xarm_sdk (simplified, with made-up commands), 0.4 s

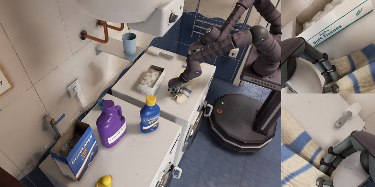R 542 228 885, -10 -1 -100, 97 23 -10, 3, tips 16 21 139, 23 39 140, 5 39 139, -9 36 58, -23 35 52. L 523 634 884, -10 -1 -99, -97 -21 10, 1, tips 14 -22 139, 23 -39 139, 6 -38 138, -9 -36 57, -23 -35 52. Camera 244 1578 1899, 34 -59 -73, -87 -50 0
right.set_servo_cartesian([541.7, 227.9, 884.8, -174.5, -0.7, 103.1])
right.set_gripper_position(21)
right.move_thumb(15.6, 21.5, 139.1)
right.move_index(23.3, 39.3, 139.6)
right.move_middle(4.7, 39.4, 138.9)
right.move_ring(-8.9, 36.1, 57.8)
right.move_little(-23.3, 35.1, 52.1)
left.set_servo_cartesian([523.1, 633.6, 883.6, 174.0, 0.7, -77.8])
left.set_gripper_position(10)
left.move_thumb(13.7, -22.0, 138.8)
left.move_index(22.8, -38.8, 138.9)
left.move_middle(6.2, -37.9, 137.9)
left.move_ring(-8.9, -36.2, 57.3)
left.move_little(-23.5, -35.4, 52.2)

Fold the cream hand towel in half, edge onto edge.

right.set_servo_cartesian([485.4, 214.6, 957.5, -154.4, -1.4, 96.8])
right.set_gripper_position(0)
right.move_thumb(17.6, 47.5, 132.1)
right.move_index(19.2, 29.9, 134.6)
right.move_middle(4.9, 30.0, 133.3)
right.move_ring(-8.9, 36.2, 57.8)
right.move_little(-23.3, 35.2, 52.1)
left.set_servo_cartesian([476.1, 622.3, 957.0, 154.3, 1.6, -84.0])
left.set_gripper_position(0)
left.move_thumb(16.7, -48.1, 131.9)
left.move_index(18.8, -30.5, 134.3)
left.move_middle(4.7, -30.2, 132.8)
left.move_ring(-8.9, -36.3, 57.2)
left.move_little(-23.5, -35.5, 52.2)
